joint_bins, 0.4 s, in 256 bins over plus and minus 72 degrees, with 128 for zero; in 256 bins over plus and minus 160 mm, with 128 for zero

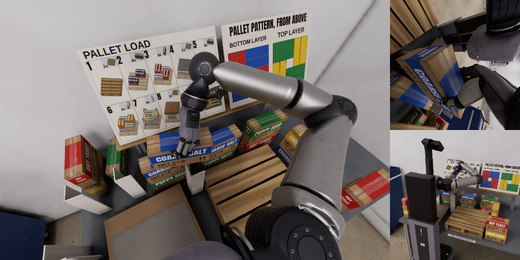R joints 102 63 96 118 -43 -87 -117, 354 -85 361, 28 41 -87, -95 26 -18, 52, tips 12 8 104, 18 73 105, 4 73 105, -10 73 102. Torso joints 725. Base. Head -23 53. Camera 120 -31 730, 56 -23 -80, -39 -92 0

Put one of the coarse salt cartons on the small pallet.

128 131 126 118 128 114 111 117 128 127 129 128 128 128 128 128 128 128 128 128 128 128 128 128 128 128
